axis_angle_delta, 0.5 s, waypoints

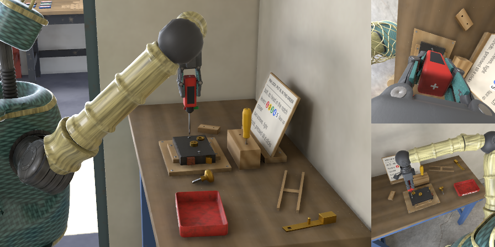R 655 -42 226, 2 -1 -100, 92 -39 2, 42. Base. Camera -382 -1690 852, 49 79 -36, 85 -53 0

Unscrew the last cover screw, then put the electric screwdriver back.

position: -0.1 0.0 -0.6; rotation: -0.58 0.40 0.71 0.7; gripper: 3.2
base: 0.0 0.0 0.0
